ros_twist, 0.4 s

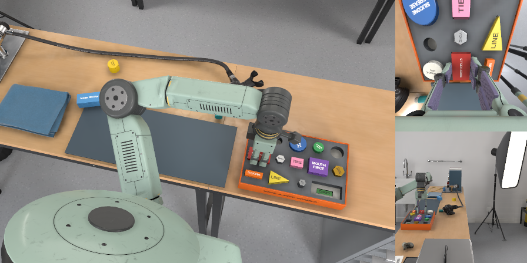R 534 -205 60, 0 0 -100, -100 2 0, 37. Camera 88 -147 1000, 45 12 -89, 22 -98 -2

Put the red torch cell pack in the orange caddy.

twist: {linear: {x: 0.000, y: -0.001, z: -0.001}, angular: {x: 0.00, y: -0.01, z: 0.00}}
gripper: {position: 0.052}
